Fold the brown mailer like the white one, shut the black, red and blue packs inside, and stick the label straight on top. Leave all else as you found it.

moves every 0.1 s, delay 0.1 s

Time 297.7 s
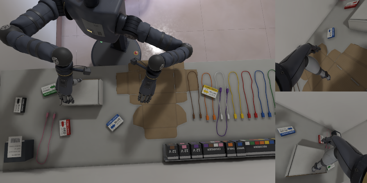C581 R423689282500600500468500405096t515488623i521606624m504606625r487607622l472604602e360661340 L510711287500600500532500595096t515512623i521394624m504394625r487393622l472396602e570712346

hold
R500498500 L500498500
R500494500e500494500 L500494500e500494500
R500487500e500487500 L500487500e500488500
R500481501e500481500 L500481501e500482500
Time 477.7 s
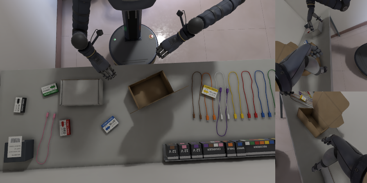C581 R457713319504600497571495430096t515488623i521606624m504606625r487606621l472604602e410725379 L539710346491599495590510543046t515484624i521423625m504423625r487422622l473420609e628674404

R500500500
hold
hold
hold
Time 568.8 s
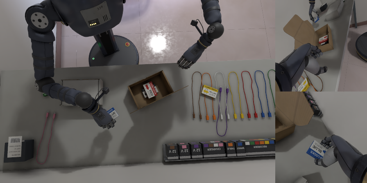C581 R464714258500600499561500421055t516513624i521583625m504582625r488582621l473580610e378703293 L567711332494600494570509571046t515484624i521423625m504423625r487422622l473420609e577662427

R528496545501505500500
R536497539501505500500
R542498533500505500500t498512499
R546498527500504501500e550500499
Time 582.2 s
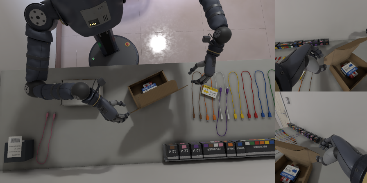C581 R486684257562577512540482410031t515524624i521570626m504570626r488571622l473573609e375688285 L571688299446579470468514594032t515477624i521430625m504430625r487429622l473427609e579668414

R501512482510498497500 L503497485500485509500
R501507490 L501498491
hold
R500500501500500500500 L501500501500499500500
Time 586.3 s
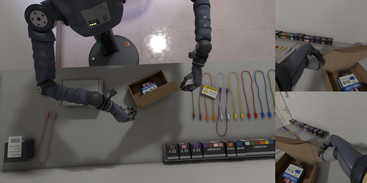C581 R497701258565574517537489408000t515540624i517552625m505551624r488550622l472549610e383699289 L562701289447574459449510585000t516460624i521447625m504448625r488449622l472450609e578673411

R499501507500518500500e511510505 L495501505500483500500
R500501507501518500500 L495501505500483500500
R500501507501518500500 L495501504500483500500
R501501507500518501500i503486494 L495501503500482501500t502479491i500511495m500506497e499505496
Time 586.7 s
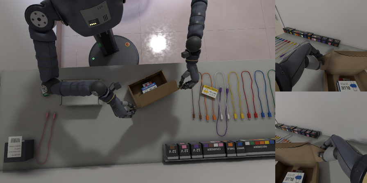C581 R496701260567574500512489401000t514539624i517551625m505552624r487551622l472549610e389703291 L560701291459575447429511570000t515460624i520448625m504448625r488448622l472450609e578674414

R501501507500518501500 L494501503500482501500e498509492
R502501508500518500500t502522491i501487495 L494501503500483500500e497512489
R503501508500517500500i498490496 L493501503501483500500
R504500509501517500500 L492501503501482501500
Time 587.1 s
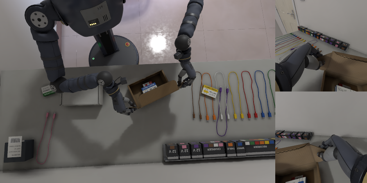C581 R496701262565574482485489402000t515539624i521552626m505552625r487552623l472549610e399706293 L559700293474574438414511550000t515460624i520448625m504448625r487448623l472450609e577678410

R504501509501518500500t502521491i499488495r501494497 L491501502500482501500
R505501509500518500500 L490501502500483501500
R506501510500517500500t501516494i499491497m500496499r501496498 L489501502500483500500t502484494i500508497m501504498r500504498
R508501512500516500500t500505499i500497499m500499500r500499500e532499507 L486502501501484500500t500495498i500503499m500501499r500501500
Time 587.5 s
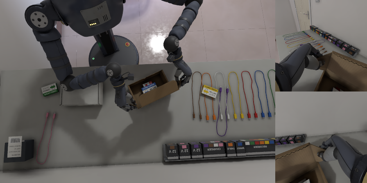C581 R497701265558574466461489409000t515540624i521552626m505552625r488551622l472549610e411708297 L556700294490574434404511526000t515460624i520447625m504448625r488448622l472450609e574686401

R510501514500514500500t500499500i501500500m500501500r500501500l500501500e531498507 L483502501501486501500t500501500i500499500m500499500r500499500l500499500
R512501514500509500500t500497500i500501499m500502499r500503501l500503500e526498508 L481502500500491501500t500503500i500499499m500498500r500497500l500497500
R513501514501504500500t499500500i500498499m500500499r500501500l500501500e521498507 L481502498500496500500t500501500i500502499m500499500r500498500l500499500
R515501511t499499500i499497499m500501500r500502500l500501500 L482502495501499500500t500502500i500502499m500499500r500497500l500498500
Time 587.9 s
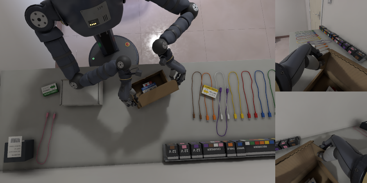C581 R500701270551574457445489417003t516538624i522558627m505554625r488553622l472551609e421707300 L551700295502574432401511509003t515461624i521442626m504446625r487447622l472448609e570692391

R515500508500500500500t499501500i499494498m499498501r500498499l500502500 L484501493t500497500i500503499m500504500r500502500
R510501505i498491498m499501501r500497499l501500500 L490502495t500493498i500509497m500502499r500504499l500501500
R505501503t500510497i498484495m500499499r500496500 L495502498t500485495i500517495m501504498l500501500
R501501502t501518494i498478493m500498498r500497500 L498502501t500479491i500523492m501506496
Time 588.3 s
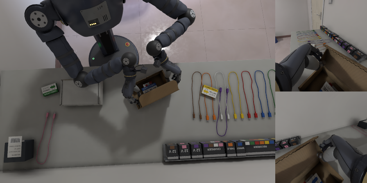C581 R503701272550574455443489418006t516538624i521564628m504554625r488550622l473551610e425707301 L547701294504574433401511507004t517460624i521436627m504446625r487450621l472448609e569693387

R499503503500498500500t501522491i499475491m500496497 L497503502500502500500t500482493
R497507512496498498500t501519492i499475491m500494497 L492507508496502498500t499485494m500508496e502502512
R495512520491498496500t501516493 L487512516491502496500t499486494i498520493e501505521
R494517524487497494500t500515494i498477492 L485517519488503495500m501507497e499509527
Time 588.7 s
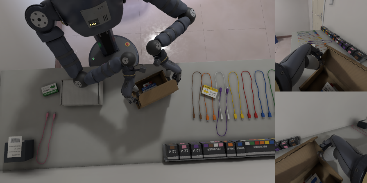C581 R501702274552570451443487419000t516543623i521563628m503554624r488548622l473551610e421710302 L547702297506570429401514506000t517457623i523437627m504447625r487450621l472448609e569694392

R494521523486497494500i499475490 L486520519487503494500m501506497e497511528
R494524520487498494500i500477492m501494497e480520514 L487523517487503494500i498522492e496512526
R493527518489498494500e481524521 L487526514488502494500e495512524
R498500496500500499500 L499498493503500501500i497520493e501498496
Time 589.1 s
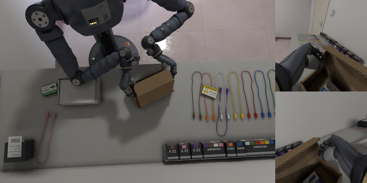C581 R499706281556558441442477422000t516542623i522562628m504553624r488548622l473551610e416713304 L544707306512553416403525501000t518457623i523437627m504447625r487450621l472448609e568698403

R498499496 Lt500483492i497519493m501505497
Rt500517493i497477492m500497499
hold
L495500497
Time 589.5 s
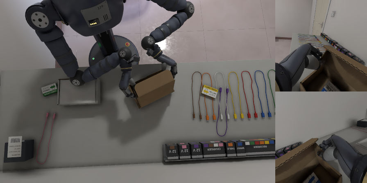C581 R498705280556557440440477423000t517542624i524561628m504552624r488548622l473551610e416713304 L545706304512556418403523501000t518457622i522438627m504447624r487450621l472448609e569697400

Ri495479492
hold
Rt499517493i496477491
hold
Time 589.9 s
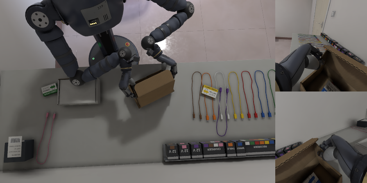C581 R498705280556557440441477423000t516542623i519559627m503552624r488548622l473551610e416713304 L545706304512557418403523501000t519456622i522438627m504447624r487450621l472448609e569697400

Lt498484493i498517494m500505498
L496501497
Re498499502 Le499498501
R500504500t499516493e497496503 L496502497e499495502
R499504500e495493504 Le498492503
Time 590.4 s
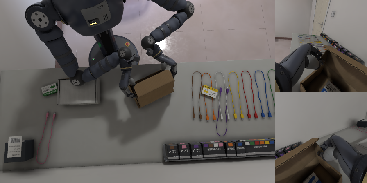C581 R498705280556557440441477423000t516542623i518559627m503552624r488548622l473551610e416712304 L545706303512557418403523501000t518456623i520438627m504447624r487450621l472448609e568696400

Re494491504 Le498490503
Re494489505 Le497488503
Rt498516493e493487505 Le497486504
Re493486506 Le496485504
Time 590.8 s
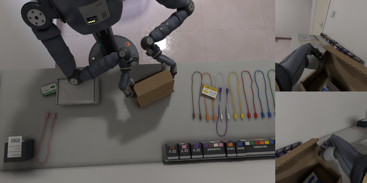C581 R498705280556557440441477423000t516542623i518559627m503552624r488548622l473551610e413708306 L544705303512557419403523502000t518456623i520438627m504447624r487450621l472448609e567691402

Re494485506 Le496485504
Re494485506 Le496485504
R502504501e495485506 L498503499e496484503
Re495485506 Le496485502
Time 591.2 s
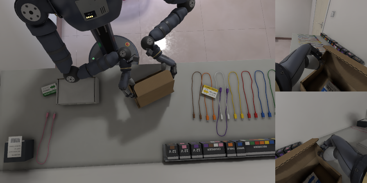C581 R498705280556557440441477423000t515542623i518559627m503552624r488548622l473551610e411701308 L545706303512557419403523502000t518456623i520438627m504447624r487450621l472448609e566684403

R501503501e495486505 L497502498e496487501
Rt497516493m501497499e496488505 L497502498e496489501
Re497490504 Le497490501
Re498492503 Le498492500
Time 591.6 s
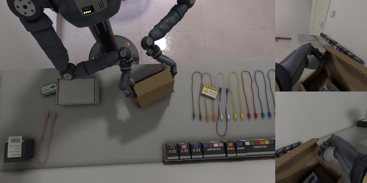C581 R498705280556557440441477423000t515542623i518559627m504553624r488548622l473551610e409695310 L545706303512557419403523502000t518456623i520438627m504447624r487450621l472448609e564679404

hold
R502502501
hold
R502502500t496516493
